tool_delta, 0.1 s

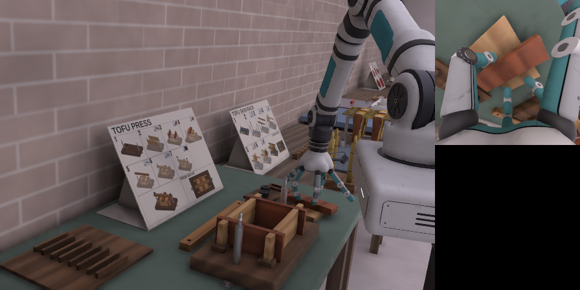R 333 509 1346, 0 100 0, -63 0 -78, 72, tips 0 -44 146, 113 -36 129, 26 36 146, -26 35 146, -113 -36 129. Base. Camera 563, 2 26 96, 100 -7 0

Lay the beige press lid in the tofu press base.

R500500515501500501497t500503500i500500500m498498500r502497500l501500500 B500500500
